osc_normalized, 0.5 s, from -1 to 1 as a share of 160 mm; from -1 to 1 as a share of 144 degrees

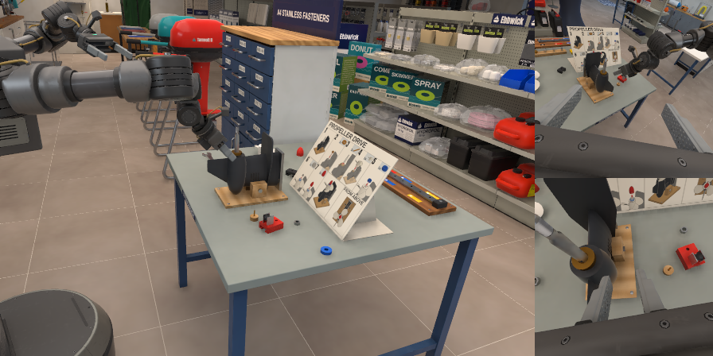R 641 -336 197, 63 -13 -76, -18 -98 2, 34. L 443 58 469, 41 -84 -36, -89 -46 6, 110. Base. Camera -63 -1344 676, 60 69 -41, 77 -64 6

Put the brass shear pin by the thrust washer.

[-0.007, -0.462, -0.519, -0.010, -0.033, -0.125, 0.39, 0.000, 0.000, 0.000, 0.000, 0.000, 0.000, -1.00, 0.000, 0.000, 0.000]
